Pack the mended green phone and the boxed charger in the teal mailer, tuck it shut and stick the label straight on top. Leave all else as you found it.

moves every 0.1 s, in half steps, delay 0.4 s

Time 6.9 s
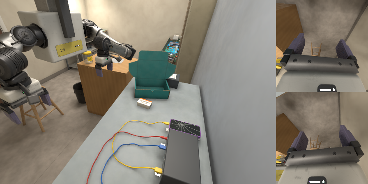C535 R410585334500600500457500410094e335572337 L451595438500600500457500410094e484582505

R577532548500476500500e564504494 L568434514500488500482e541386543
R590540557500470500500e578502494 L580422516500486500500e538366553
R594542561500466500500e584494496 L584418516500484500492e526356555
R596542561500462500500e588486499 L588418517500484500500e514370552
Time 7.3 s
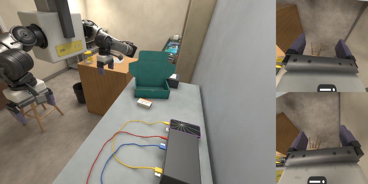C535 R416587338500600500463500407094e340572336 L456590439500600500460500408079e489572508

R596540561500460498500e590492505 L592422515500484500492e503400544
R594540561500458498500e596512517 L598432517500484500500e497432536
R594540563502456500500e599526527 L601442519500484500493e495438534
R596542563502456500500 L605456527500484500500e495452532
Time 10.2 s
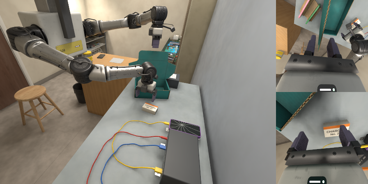C535 R517619406500600500590500456094e436571392 L530557462500600500499500400035e494531533

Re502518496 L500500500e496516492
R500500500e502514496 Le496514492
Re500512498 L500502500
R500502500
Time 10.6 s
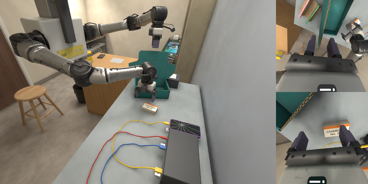C535 R517619406500600500590500456094e436575390 L530557462500600500499500400035e493534531

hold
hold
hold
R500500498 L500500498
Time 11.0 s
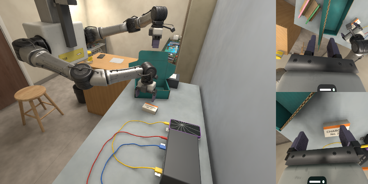C535 R516619406500600500590500456094e437578390 L530557462500600500499500400035e493537530

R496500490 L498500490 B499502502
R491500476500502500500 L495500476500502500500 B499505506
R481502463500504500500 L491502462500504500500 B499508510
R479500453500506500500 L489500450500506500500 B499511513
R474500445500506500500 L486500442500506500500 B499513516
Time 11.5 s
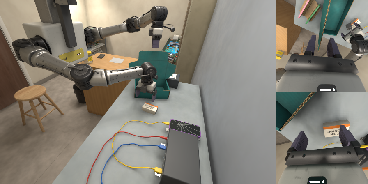C535 R516619406500600500590500456094e436578390 L530557461500600500500500400035e492536530

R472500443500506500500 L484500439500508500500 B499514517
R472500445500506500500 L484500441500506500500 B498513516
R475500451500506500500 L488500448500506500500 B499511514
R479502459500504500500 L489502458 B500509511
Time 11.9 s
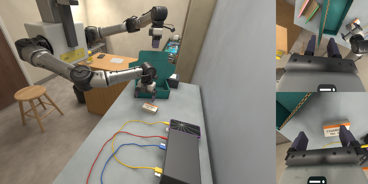C535 R516619405500600500590500456094e437580388 L530557461500600500499500400035e492536529

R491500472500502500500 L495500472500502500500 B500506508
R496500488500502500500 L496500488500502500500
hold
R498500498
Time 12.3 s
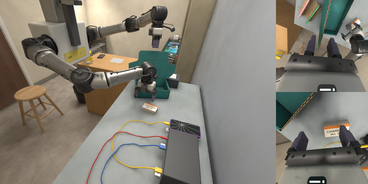C535 R516619406500600500590500457094e438581386 L530557462500600500500500400035e490536529

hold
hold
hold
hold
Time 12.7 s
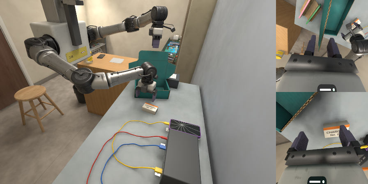C535 R517619406500600500590500456094e438581386 L530557462500600500499500400035e490536529

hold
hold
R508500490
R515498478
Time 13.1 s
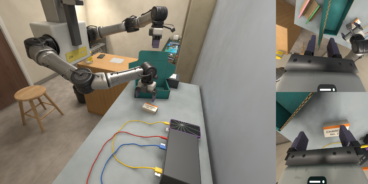C535 R517619406500600500590500456094e438581386 L530557462500600500499500400035e490536529

R525498463500502500500
R531498453500504500500
R529498459
R521496471
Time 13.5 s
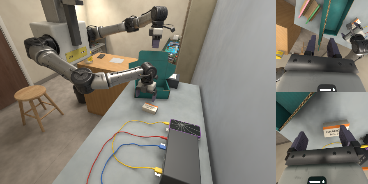C535 R518619405500600500590500456094e439580387 L530557462500600500499500400035e490536529

R510500486
hold
R500500500
hold
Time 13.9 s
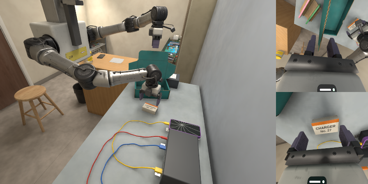C535 R524619396500600500589500455094e442576392 L530557462500600500499500400035e490536529

R500502500 L500502500500500500493
R500510500 L500508500
R500520500 L498516500500500500483
R500532500 L496528498
R500540500 L498538498500498500488
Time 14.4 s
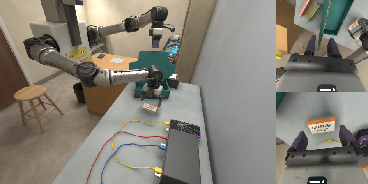C535 R524619395500600500589500455094e443576393 L530557462500600500499500400035e490536529

R500542500 L500540500
R500538500 L498538500
R502526500 L500528500
R500516500 L500516500
